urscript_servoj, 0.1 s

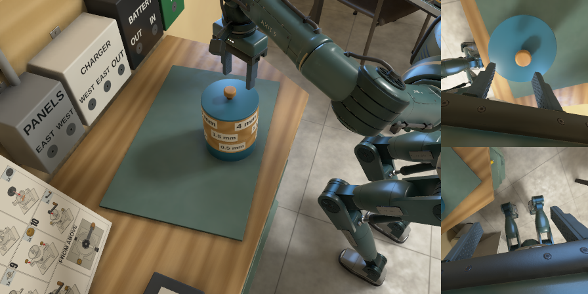R joints 146 0 -118 64 -30 98 -127, 416 14 340, 0 0 -100, 0 -100 0, 110. L joints -20 123 32 88 121 -98 -79, 418 422 243, 1 0 -100, 100 -7 1, 60. Torso joints 261. Base. Camera 45 897 776, 41 -45 -80, -76 -65 -2
servoj([2.5549, 0.0086, -2.0627, 1.1144, -0.5189, 1.7097, -2.2223]) # right
rq_move(0) # right
servoj([-0.3476, 2.1519, 0.5522, 1.5331, 2.1160, -1.7057, -1.3754]) # left
rq_move(116) # left
set_torso([0.261])
set_base([0.000, 0.000, 0.0000])

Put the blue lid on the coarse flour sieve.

servoj([2.5543, 0.0079, -2.0629, 1.1132, -0.5191, 1.7100, -2.2227]) # right
servoj([-0.2785, 2.1542, 0.5649, 1.5968, 2.1489, -1.7494, -1.3092]) # left
set_base([0.000, 0.000, 0.0001])
